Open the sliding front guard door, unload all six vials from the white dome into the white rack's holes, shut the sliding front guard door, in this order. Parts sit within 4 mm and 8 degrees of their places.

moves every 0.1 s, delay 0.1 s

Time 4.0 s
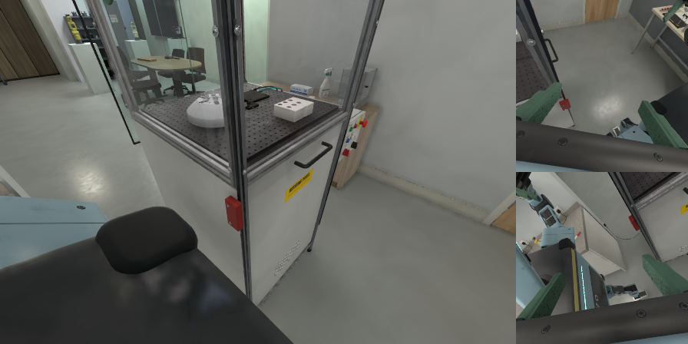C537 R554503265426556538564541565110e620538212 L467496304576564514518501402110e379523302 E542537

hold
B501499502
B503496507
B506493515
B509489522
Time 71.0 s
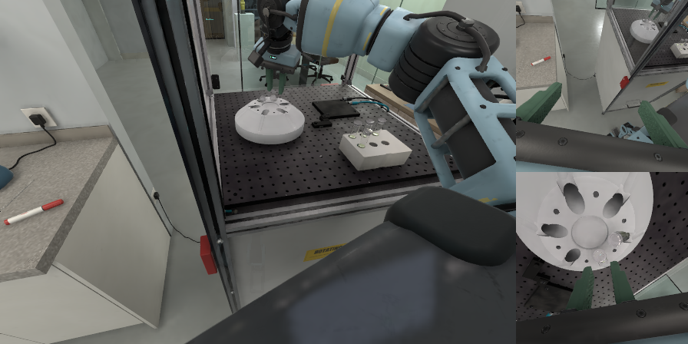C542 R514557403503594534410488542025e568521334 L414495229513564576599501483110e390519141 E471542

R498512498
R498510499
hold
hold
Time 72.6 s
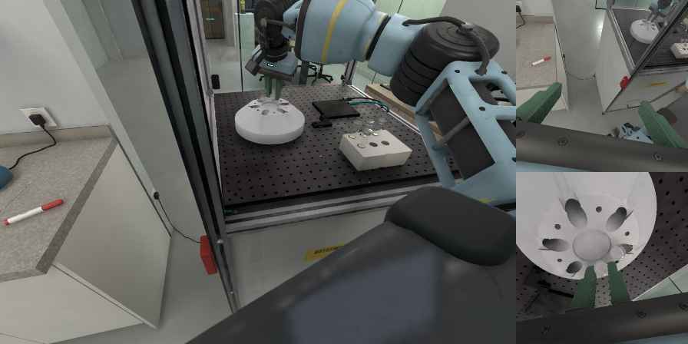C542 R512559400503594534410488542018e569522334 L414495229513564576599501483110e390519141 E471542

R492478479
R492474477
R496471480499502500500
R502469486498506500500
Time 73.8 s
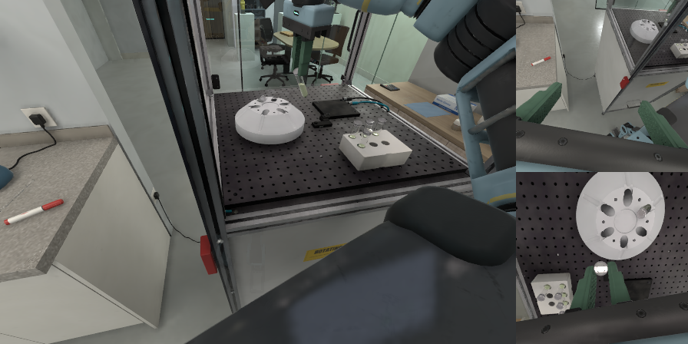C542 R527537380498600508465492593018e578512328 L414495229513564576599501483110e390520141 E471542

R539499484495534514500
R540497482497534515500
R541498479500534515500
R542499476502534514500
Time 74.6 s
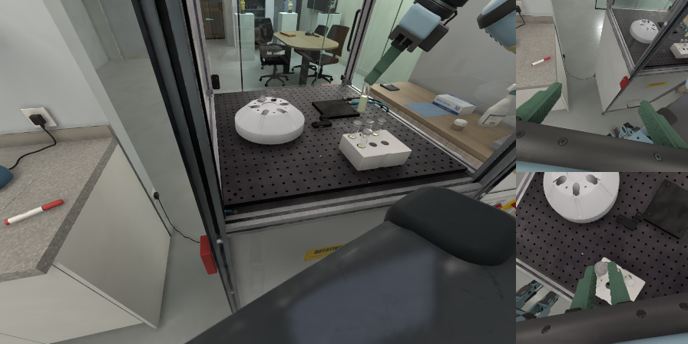C542 R563536361468591527563499578018e622533307 L414495230513564576599501483110e389520141 E471542

R525506479503513504500
R516505487501506502500
R507503494
hold
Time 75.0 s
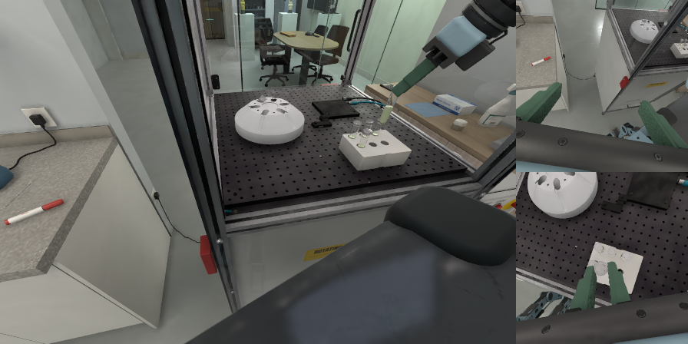C542 R573539353468588536575500566018e630545297 L414495230513564576599501483110e390520141 E471542

R500500500
hold
R500501500
R500505500
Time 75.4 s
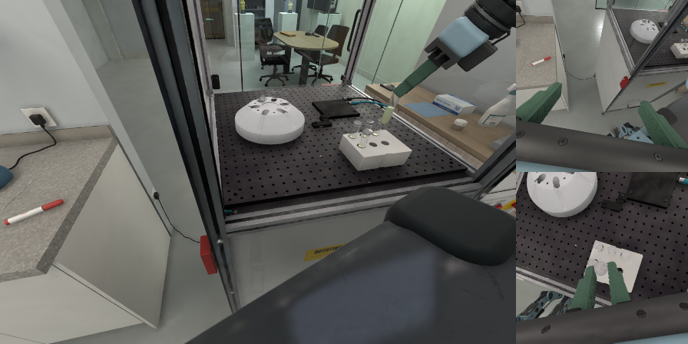C542 R573539353468588536575500566018e630545297 L414495229513564576599501483110e390519141 E471542

R500511500
R500520501
R500527500
R500525500
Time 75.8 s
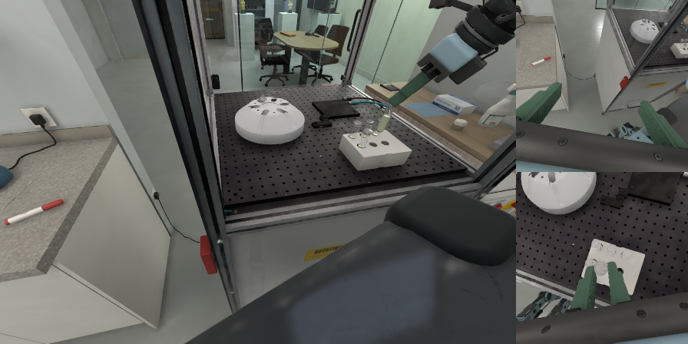C542 R573545353469588536575500566018e631548295 L414495230513564576599501483110e390519141 E471542

R501519500
R500514500
R500513499
R500516499
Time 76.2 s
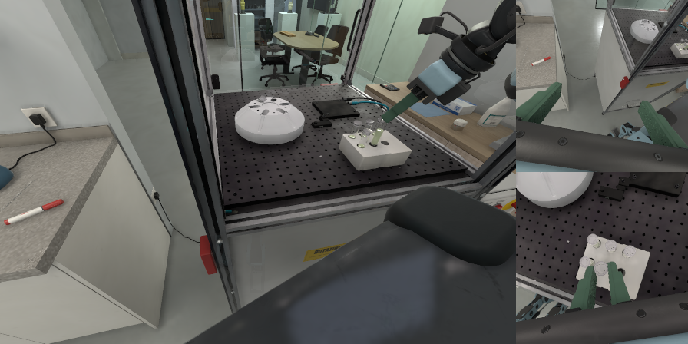C542 R573553353468588536575500566018e633552291 L414495229513564576599501483110e390519141 E471542

R500519500
R500516500
R500512500
R500508500
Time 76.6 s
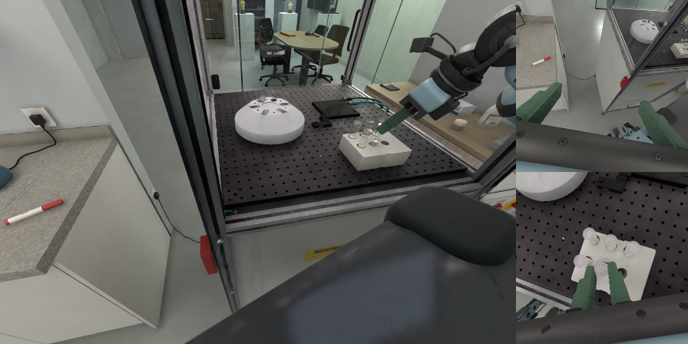C542 R573560353468588536575500566018e634555288 L414495229513564576599501483110e390520141 E471542

R500505500
hold
hold
hold
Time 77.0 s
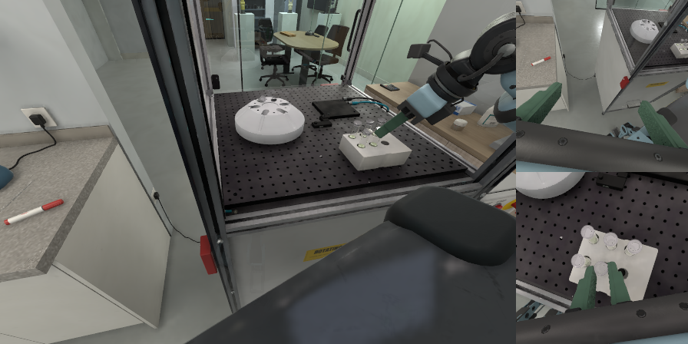C542 R573562353469588536575500566018e635556287 L414495229513564576599501483110e390519141 E471542

R500500500500500500510
R500500500500500500507
hold
hold
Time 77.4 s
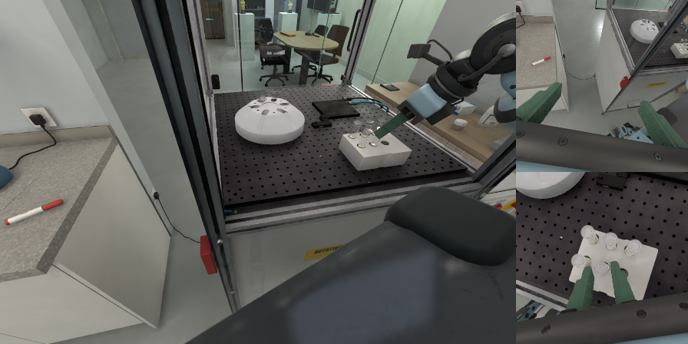C542 R573562353469588536575500566025e635556287 L414495229513564576599501483110e390519141 E471542

hold
hold
R501496500
R501489499
